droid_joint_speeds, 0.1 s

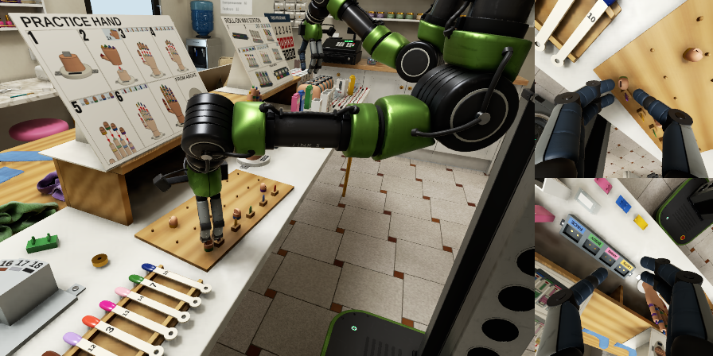R joints 17 5 119 -17 -87 -159, 494 -378 272, 0 -1 -100, -73 68 0, 45, tips 0 -31 146, 12 31 147, -12 31 147. L joints 23 -3 92 38 -75 106, 462 313 61, 0 0 -100, 71 -71 0, 25, tips 0 21 146, 12 -21 147, -12 -20 147. Torso joints 814. Base. Camera 171 727 433, 34 -82 -46, -92 -40 4

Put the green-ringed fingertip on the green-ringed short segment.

[0.00, 0.00, 0.00, 0.00, 0.00, 0.00, 0.64, 0.000, 0.000, 0.000, 0.000, 0.000, 0.000, 0.000, 0.000, 0.000, 0.00, 0.03, -0.22, 0.03, 0.15, -0.13, 0.80, 0.000, 0.000, 0.000, 0.000, 0.000, 0.000, 0.000, 0.000, 0.000, 0.000, 0.000, 0.000, 0.00]
